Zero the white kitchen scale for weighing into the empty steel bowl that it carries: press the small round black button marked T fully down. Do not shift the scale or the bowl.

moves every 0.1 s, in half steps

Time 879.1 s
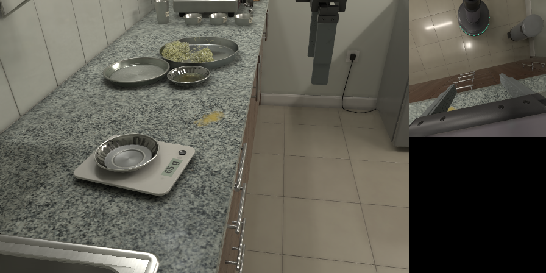C532 R543563397500600500481500402110e612463374

R500500500500500500482
R491504503501500504500
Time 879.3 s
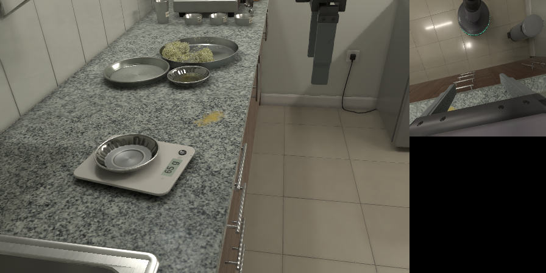C532 R543563397499600500481500402110e612463374

R472508508503502509463
R451514516504504514500
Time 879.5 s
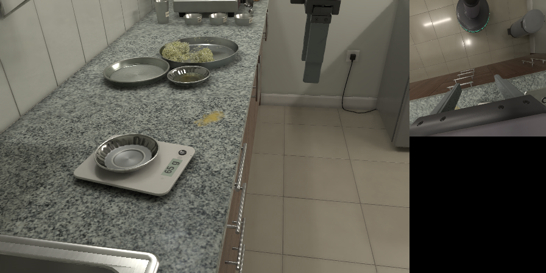C532 R539564399495600501480500402075e612463374

R432522522505504518470
R417530528506504521500
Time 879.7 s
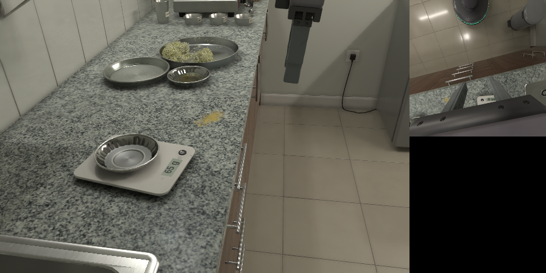C532 R531567401489599503479501402055e609466375

R409534529505504523482
R406538531505504525500
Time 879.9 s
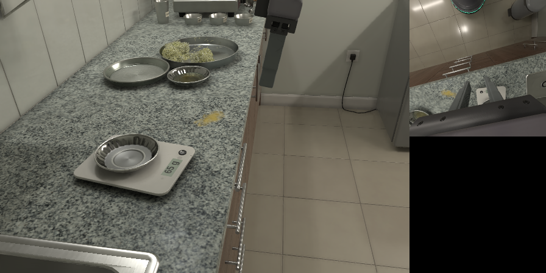C532 R521571404481598505477501403037e604471377

R405540532507504525482
R406542531507504523500
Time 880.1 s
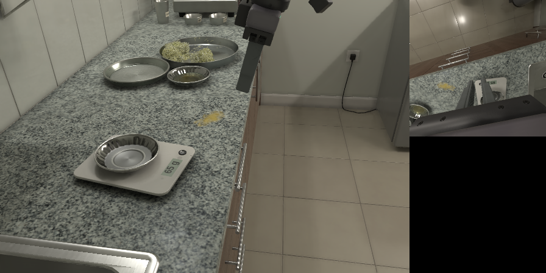C532 R510576408474596507476501403018e599478379

R407544529507504523482
R409548529507504525500
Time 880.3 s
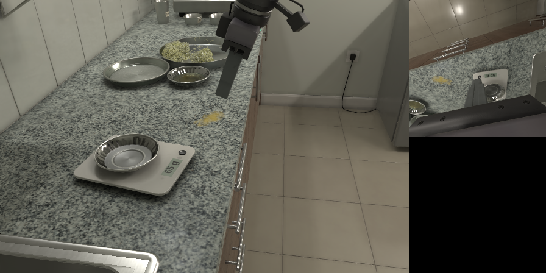C532 R500581411467594510474501403000e594485380

R410552530507504525500
R415558529507504525500
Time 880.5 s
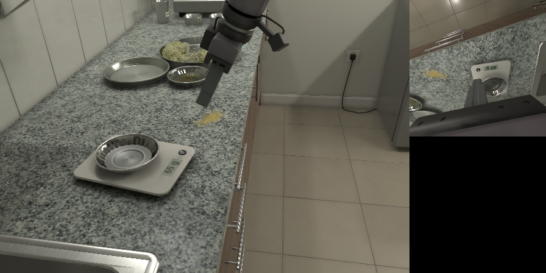C532 R491587414459591512472501404000e590494382

R420562527507504525500
R429562523507504525500
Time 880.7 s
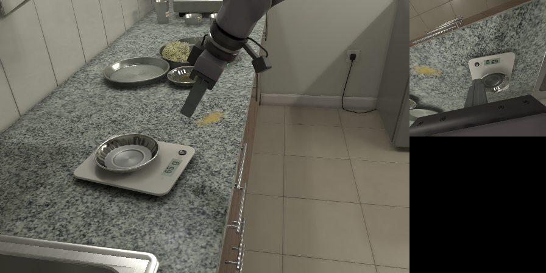C532 R483594417452587515471501404000e586504383

R444558518507504525500
R460548512507504523500
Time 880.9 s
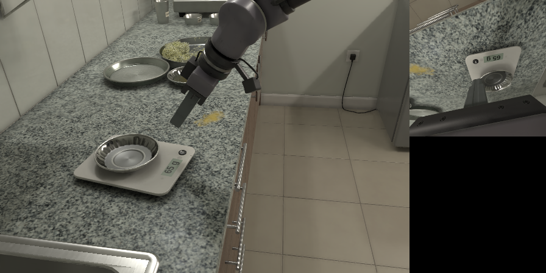C532 R478599419447583517470500405000e584512383

R474534508505502518500
R486520504503502511500
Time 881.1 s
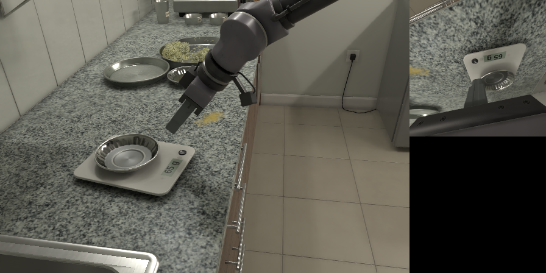C532 R475604420442579519469500405000e584516383

hold
R498500499501500503500
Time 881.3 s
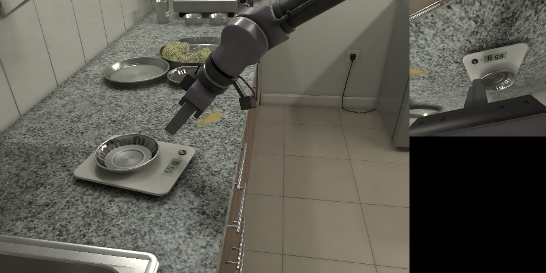C532 R475604420441578520468500405000e584517383

hold
R500500500
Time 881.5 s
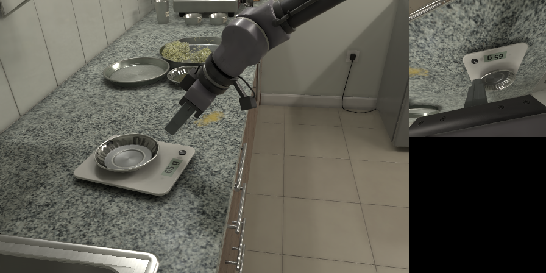C532 R475604420440578520468500405000e584516383

R508508496
R520522490
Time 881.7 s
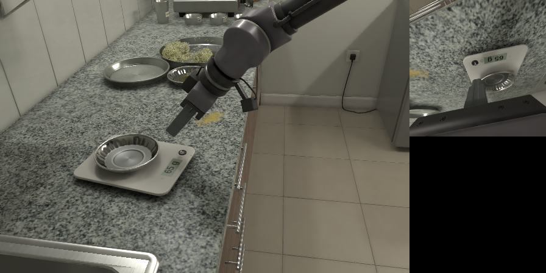C532 R476605419440578520468500405000e584516383

R521532488
R513538492
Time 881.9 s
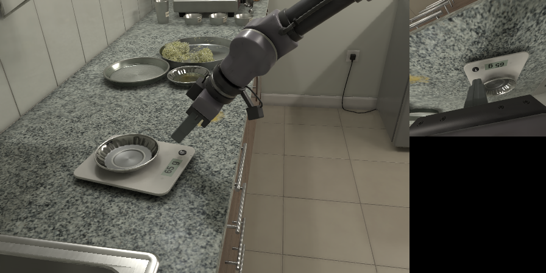C532 R478609418440578520468500405000e584514383

R506536496
R503528499
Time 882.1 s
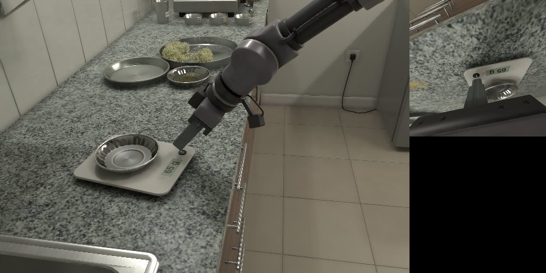C532 R479613417440578520468500405000e583517383

R500522500
R500518500
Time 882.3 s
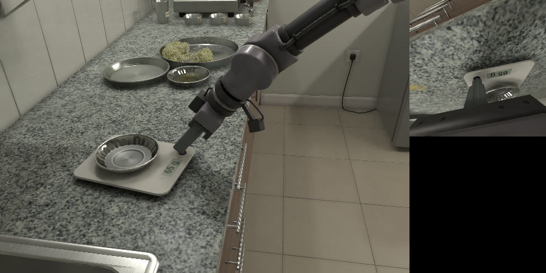C532 R479615417440578520468500405000e583519383

R498514499
hold
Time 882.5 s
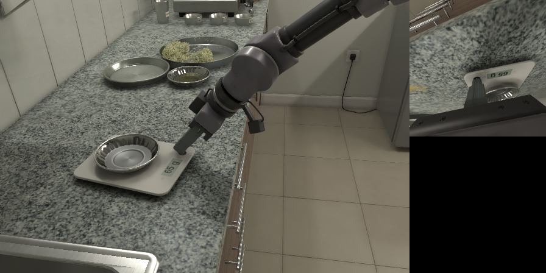C532 R479615417440577520468500405000e583519383

hold
R500494500
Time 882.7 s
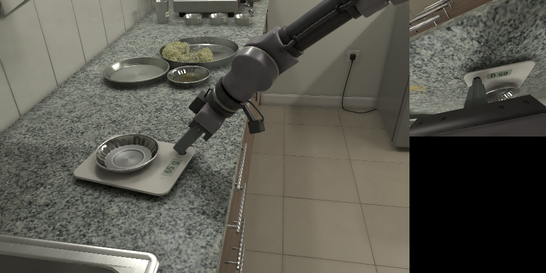C532 R479615417440577520468500405000e583519383

R500474500500500500540
R505448497500500500500
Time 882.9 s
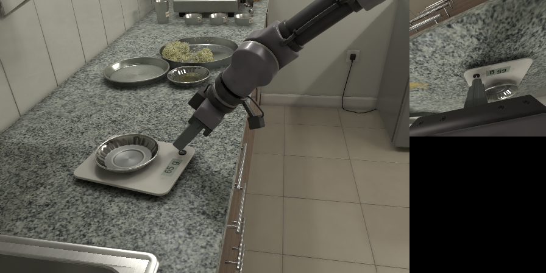C532 R479611417440577520468500405000e583517383

R512430495500500500540
R519422494500500500540
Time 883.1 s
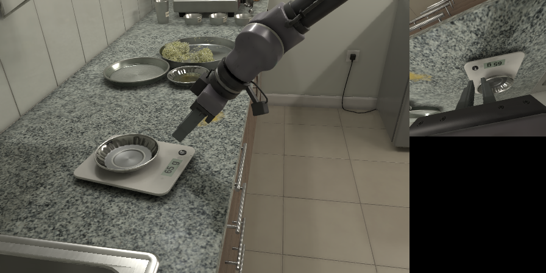C532 R480603417440577520468500405029e585509382

R523418493499500497540
R528426490499500497540
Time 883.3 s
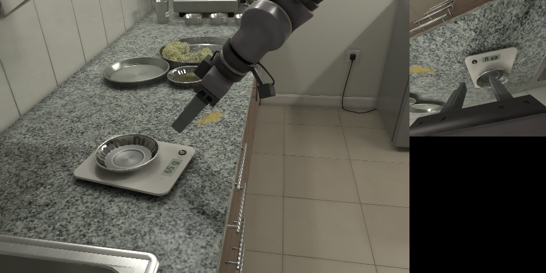C532 R483594416440577520468500405069e587500382

R528438490500500500540
R523454493500500500531
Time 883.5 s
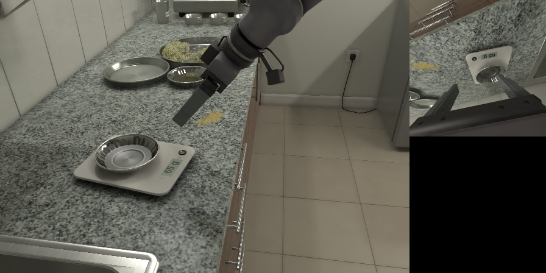C532 R486588415439577520468500405108e590493381

R518470495
R509486497
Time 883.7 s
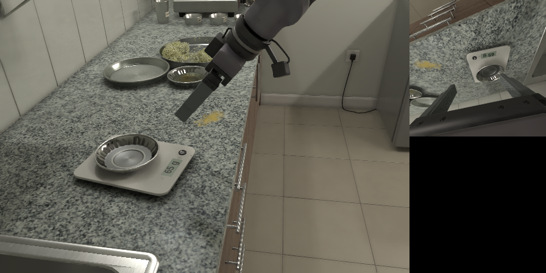C532 R488585414440577520468500405110e592489380

hold
hold
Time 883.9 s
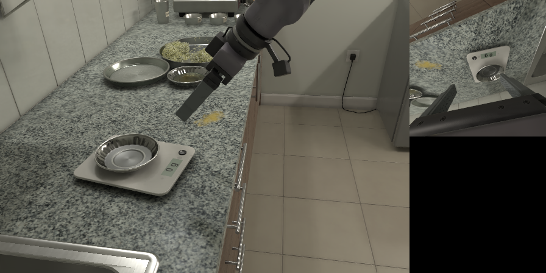C532 R488585414440577520468500405110e592488380

hold
hold
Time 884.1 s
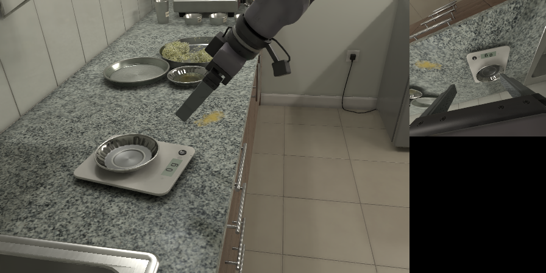C532 R488585414440577520468500405110e592488380

hold
hold
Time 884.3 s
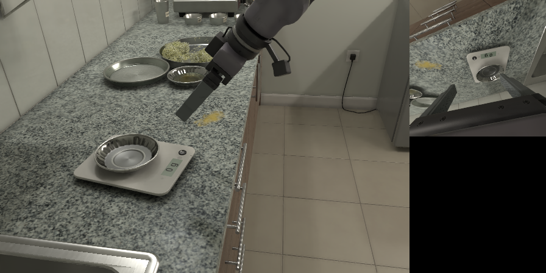C532 R488585414440577520468500405110e592488380

hold
hold
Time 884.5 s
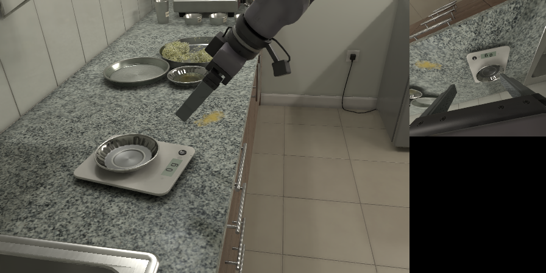C532 R488585414440577520468500405110e592488380

hold
hold
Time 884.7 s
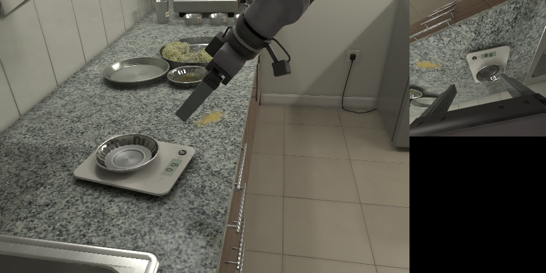C532 R488585414440577520468500405110e592488380

done
